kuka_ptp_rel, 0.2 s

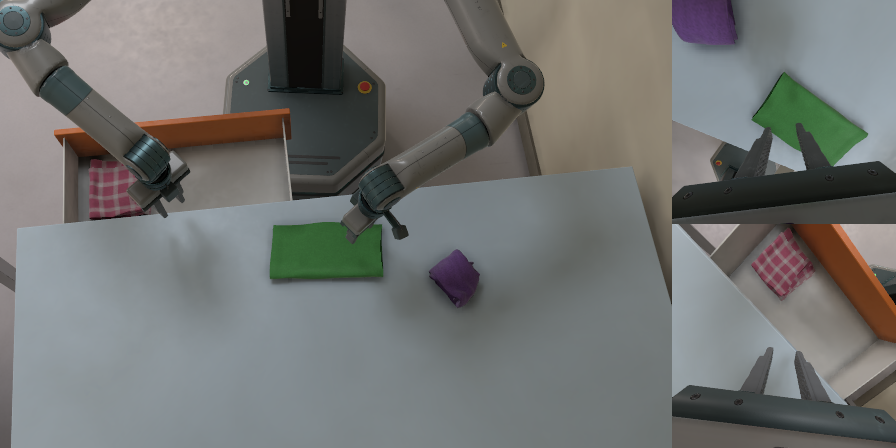R joints 87 45 -105 99 -94 75 7, 608 -274 880, -2 0 -100, -74 68 1, 40. L joints 76 33 -85 89 82 -82 -79, 655 157 885, -1 -10 -99, 72 -69 6, 44. Torso joints 745. Base. Camera 1205 67 2430, -34 2 -94, -3 100 3

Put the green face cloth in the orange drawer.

R: PTP_REL {A1 -0.70, A2 -7.69, A3 0.87, A4 -7.33, A5 1.59, A6 0.63, A7 -8.72}
L: PTP_REL {A1 0.32, A2 -1.70, A3 -0.23, A4 -4.76, A5 0.32, A6 -0.58, A7 5.97}
SET_torso({t1 1.4})
